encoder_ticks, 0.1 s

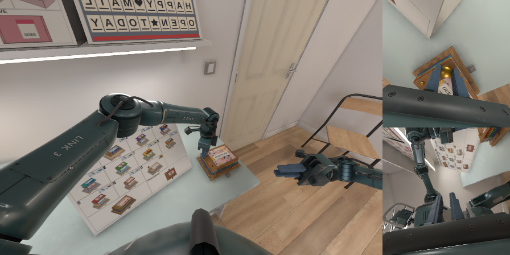R joints 79 75 -115 92 3 81 -36, 360 -261 196, -11 99 2, 1 2 -100, 16. L joints 91 -4 -117 57 -73 69 131, 521 -35 69, -2 0 -100, 96 -28 -2, 24. Torso joints 437. Base. Head 4 39. Camera 115 6 556, 78 5 -63, 7 -100 0
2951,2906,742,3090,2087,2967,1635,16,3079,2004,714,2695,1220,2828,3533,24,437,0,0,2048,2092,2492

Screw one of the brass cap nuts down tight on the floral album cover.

2951,2906,742,3089,2088,2967,1635,16,3065,2005,738,2686,1198,2846,3211,18,437,0,0,2048,2092,2490
